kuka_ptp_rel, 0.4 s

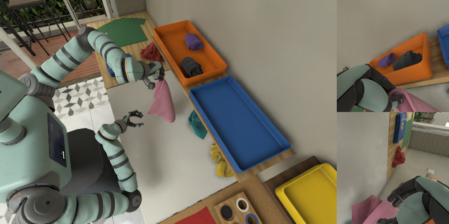R joints 47 19 -52 130 35 -103 13, 429 35 980, 80 -14 -58, 18 98 0, 32, tips 13 17 104, 18 62 105, 3 63 105. L joints 113 43 -72 95 110 -136 159, 564 77 1193, 30 1 -95, -76 -60 -25, 0, tips 14 -36 103, 15 -49 106, 4 -43 103. Torso joints 244. Base. Camera 405 -358 1696, 21 46 -86, 92 -39 1

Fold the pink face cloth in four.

R: PTP_REL {A1 4.52, A2 -1.13, A3 -4.33, A4 -6.20, A5 -8.35, A6 8.61, A7 -3.82}
R: GRIP(26.1)
R: SET_thumb({thumb_x 0.6, thumb_y 4.4, thumb_z -1.0})
R: SET_index({index_x 0.0, index_y -1.9, index_z -0.5})
R: SET_middle({middle_x 0.0, middle_y -1.2, middle_z -0.5})
L: PTP_REL {A1 0.06, A2 -0.02, A3 -0.04, A4 0.01, A5 0.06, A6 -0.03, A7 0.07}
